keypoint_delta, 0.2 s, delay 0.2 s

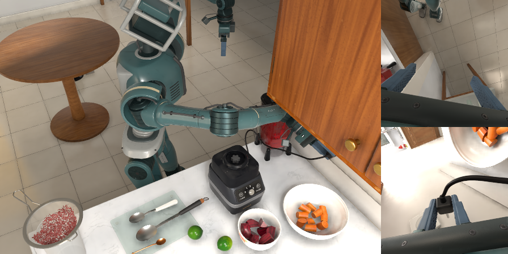R 454 923 878, 67 41 -61, -15 89 43, 29. L 127 841 1476, 0 100 0, 9 0 100, 110. Base. Camera 1165, -2 67 74, 100 3 0

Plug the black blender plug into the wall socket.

R520488467505449502516431471 L500500500 B500500500
